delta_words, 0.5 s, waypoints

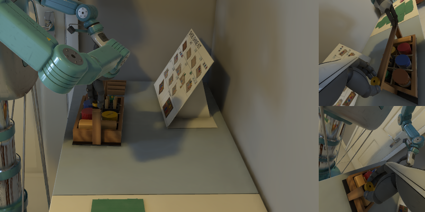R -171 640 1414, 0 100 -1, -49 1 87, 25, tips 14 27 123, 23 67 125, 6 67 125. L -180 638 1726, -1 100 0, -81 -1 59, 27, tips 15 -25 124, 24 -68 125, 6 -68 125. Base. Camera 800, 2 41 91, 100 -5 0

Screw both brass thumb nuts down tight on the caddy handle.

R left 1 up 1 away 1 ccw 59 tipleft 1 open 1t500500500i500500500m500500500 L away 2 tipaway 1 ccw 59 tipright 1 open 1t500500500i500500500m500500500 B500500500
